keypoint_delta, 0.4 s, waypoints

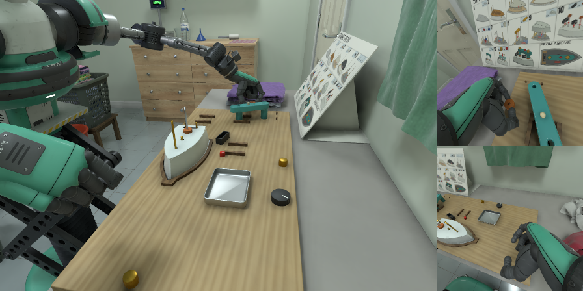R -193 208 292, -4 80 59, 96 19 -20, 19, tips 17 23 106, 17 71 107, 7 44 74, -10 40 66, -21 39 60. L 110 319 876, 15 95 -27, -88 0 -47, 10, tips 18 -29 107, 18 -63 108, 6 -44 69, -9 -40 61, -21 -40 56. Base. Camera 364, -2 48 88, 100 4 0

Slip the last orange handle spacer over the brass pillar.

R500500500496499501504501499t500500500m500500499r500500500l500500500 L466457445508500504490500495t499498499i501505497m500500497r499499497l500500498 B500500500
